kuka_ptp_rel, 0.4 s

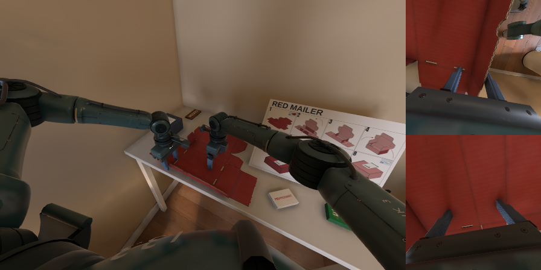R joints 77 -10 -95 45 83 -79 -20, 522 77 15, 0 0 -100, 97 -24 0, 101. L joints 102 53 -123 110 89 -64 -50, 423 251 45, 2 -2 -100, -97 25 -3, 50. Torso joints 352. Base. Camera 107 22 509, 73 21 -65, 27 -96 0

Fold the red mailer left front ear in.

R: PTP_REL {A1 0.07, A2 0.11, A3 0.04, A4 0.17, A5 0.03, A6 -0.05, A7 0.04}
R: GRIP(102.0)
L: PTP_REL {A1 0.48, A2 4.28, A3 -2.07, A4 -5.32, A5 1.67, A6 0.10, A7 -9.88}
